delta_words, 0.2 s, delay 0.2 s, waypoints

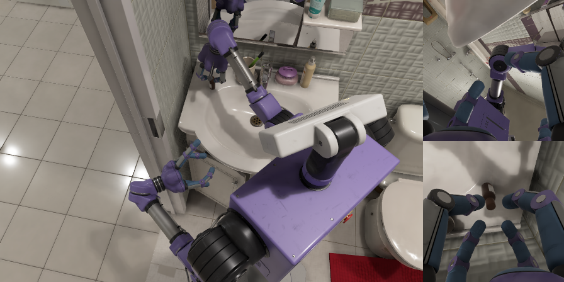R -26 1111 983, -13 97 19, -54 -22 81, 45, tips 0 -32 179, 32 0 179, 0 33 179, -32 0 179. L -49 1171 583, 90 -2 43, -42 15 90, 52, tips 0 36 179, 146 0 157, 0 -36 178, -146 0 157. Camera 2085, -2 86 50, 100 3 0

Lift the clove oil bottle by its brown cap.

R right 1 down 30 away 7 tipaway 0 close 11t500506499i493500498m500493498r508500498 L near 1 tipleft 1 open 1i500500500m500500500r500500501
